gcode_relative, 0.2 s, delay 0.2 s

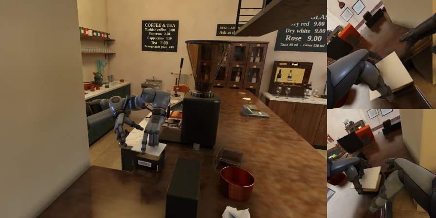R 608 262 101, 65 52 -55, 56 -82 -11, 96, tips 16 -21 119, 32 132 108, 6 121 122, -12 33 68. L 709 293 84, 4 -3 -100, -70 71 -5, 72, tips 18 16 121, 29 -105 123, 6 -39 105, -12 -36 101. Camera 1359 -63 477, -81 52 -29, 53 85 4

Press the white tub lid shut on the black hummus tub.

T1 G91 G1 X19.7 Y5.3 Z-21.3 A-0.2 B-2.1 C1.2 S96.0
T2 G91 G1 X0.0 Y0.0 Z0.0 A0.0 B0.0 C0.0 S69.1
